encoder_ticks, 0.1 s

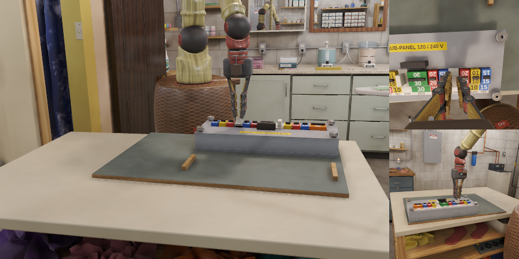R joints -9 7 40 93 1 40 30, 545 84 123, 0 2 -100, -38 -92 -1, 11. Torso joints 277. Camera 1852 -234 410, -96 12 -25, 13 99 -3
1949,2124,2507,3105,2064,2502,2391,11,277

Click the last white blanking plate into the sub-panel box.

1949,2131,2514,3104,2065,2486,2390,0,277
